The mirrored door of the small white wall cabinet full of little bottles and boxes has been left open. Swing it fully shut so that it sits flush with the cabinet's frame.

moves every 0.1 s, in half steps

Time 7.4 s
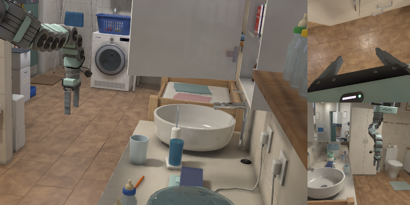C516 R418640688500600500489500401110e407552636

R500500500500500500460
R512494497500502496460
R529484494499504491460
R549474488498504485500
R567464482496506479500
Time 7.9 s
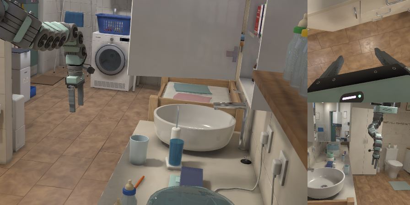C516 R426636686509600499486500401099e408550635

R578454477496508474460
R586444472495508470460
R573448473496506472460
R549462481497504480460
R533474484497504488460e508478495
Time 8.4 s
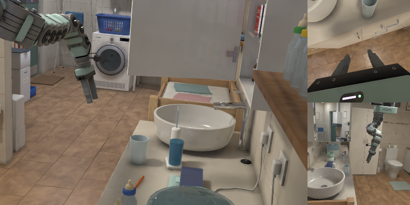C516 R444624680530595495480501402054e410542631

R529476486497504488460
R527476490498502489460e494496494
R527474490500500488460e468526494
R537466479498502485500e442544498
R544458468494506480500e438536503
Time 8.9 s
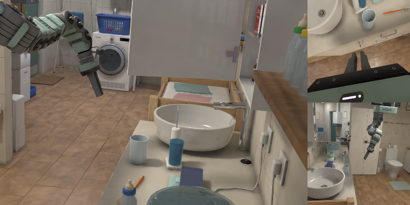C516 R453616675541591493478502402009e404545629

R552448463492506476500e447522505
R559434458492504472500e447518510
R562426452491506470500e446522515
R560422446489506471500e452526521
R559416447486506471500e468518520
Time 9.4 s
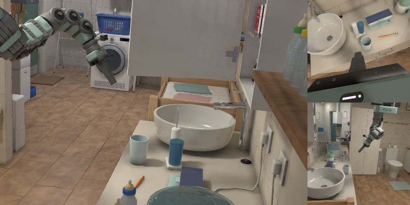C516 R467599665558580487475502403000e391550632

R553414448486508471500e482508516
R551412449487508472500
R550412448489510474500
R548410449487510475500
R545410448485510476500
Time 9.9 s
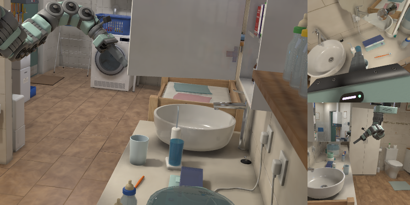C516 R482574649574561473467498406000e390550634

R544410446486510478500
R543410445487512480500e519484500
R540414444487512480500e525482503
R537426446487512482500
R531438452489510486500
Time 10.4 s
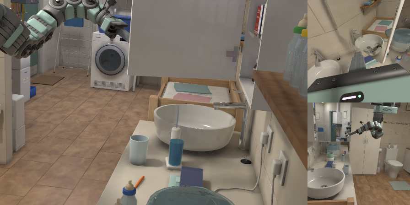C516 R492552635580545459457494410000e396546635

R525452461493508488500
R517466471495506492500
R508482486
R502494496499502498500
hold
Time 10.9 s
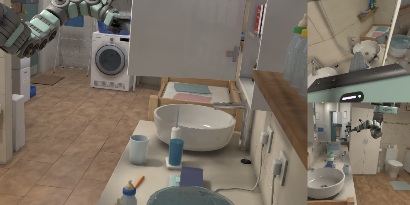C516 R495546630580539455453493412000e399545635

hold
R501500483
R503498467498500497500
R505498455497502495500
R508498448499502494500
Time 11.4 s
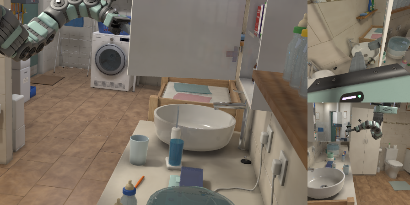C516 R496545622581537454453493412000e398547633

R512498436499502494500
R515496427496500493500
R523492412496500490500
R529496404496500490500
R538494403496500490500
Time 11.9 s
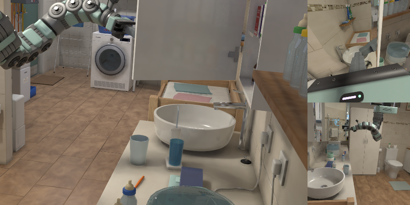C516 R502544600583531454453495412000e397553625

R545496406495500489500e517514459
R550498407496498490500
R555500411497496492500
R562500414497496492500
R567500418496496490500e554514450
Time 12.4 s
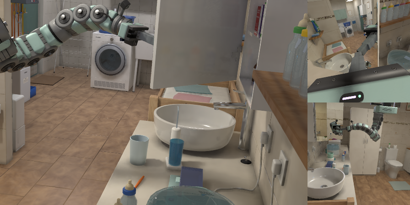C516 R517544575586523455454496411000e405555614

R569498426497494492500e560518448
R572500434499494494500
R573498443500492493500e563508446
R571500448499492494500e562514445
R567502453500492496500
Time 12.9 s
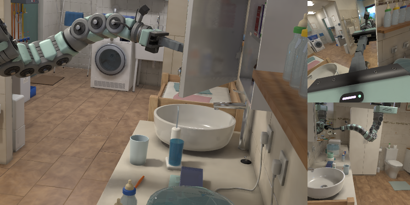C516 R534544560589518458458497409000e422559600

R567500460500490496500
R565498469501490497500
R561500473501490497500
R557500478501490497500
R554502480502490499500
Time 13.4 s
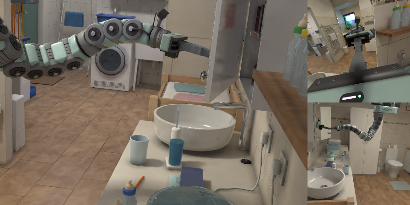C516 R552544550592515464464498407000e435559588

R550500485502490499500
R545500486501490497500
R541502493500490500500
R539502494500492500500
R536500494500492500500
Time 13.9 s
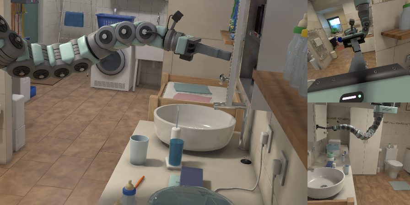C516 R562544546594514469469498405000e444558578

R535500495500492500500
R536502497502492499500
R536504497502494499500
R530502495500494500500
R525502498500494500500
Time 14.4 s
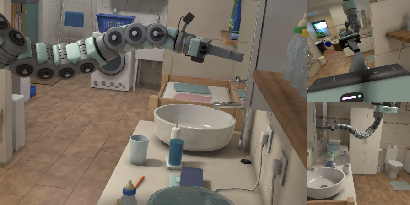C516 R572544544596513474474498403000e451557570

R515502502
hold
hold
hold
R474498504500500500540
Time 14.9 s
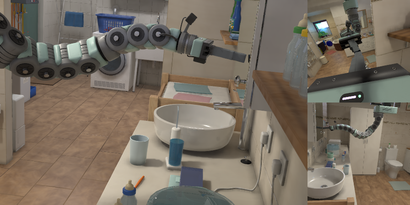C516 R573544545596513475475498403000e452557568

R445498506500500500540
R419504510500502500540
R409504510500504500540
R411506513500504500540
R424504510500506500540
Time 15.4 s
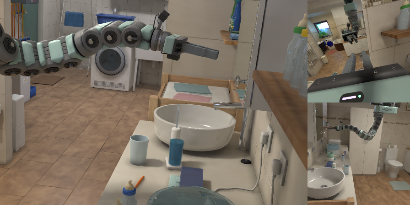C516 R553543547596513475475499403022e434556583

R440504507500504500540e462532526
R457500503500504500540e480534513
R478494502499504498540
R496502505500502500540
R501502502498502501540
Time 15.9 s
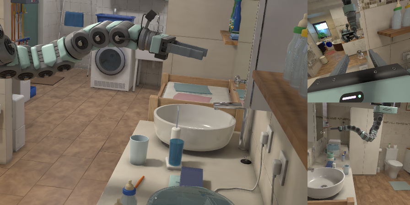C516 R543544548596512473473499404067e428561587

R500500500498500501540
R499500503500500500534
hold
hold
hold
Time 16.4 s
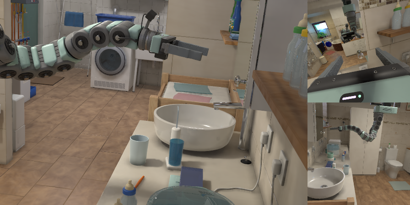C516 R543544548595513473473499404110e428561587

hold
hold
hold
hold
hold
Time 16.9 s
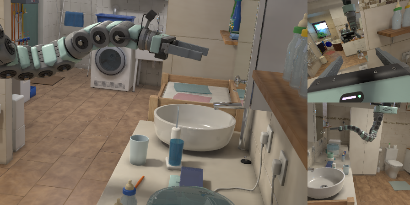C516 R543544548595513473473499404110e428561587

hold
hold
hold
hold
hold
